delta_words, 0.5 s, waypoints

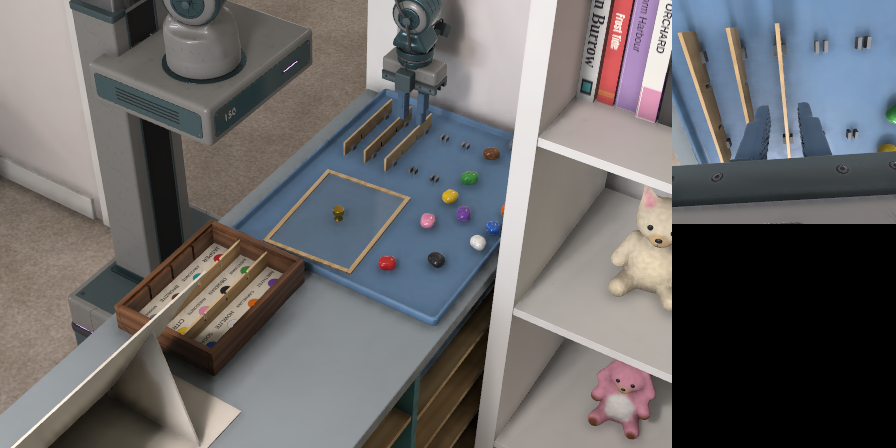R 142 1215 1723, 1 100 0, 84 -1 -54, 25. Base. Camera 1291, 0 65 76, 100 0 0

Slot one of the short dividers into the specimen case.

R left 6 down 56 near 10 tipaway 0 B500500501
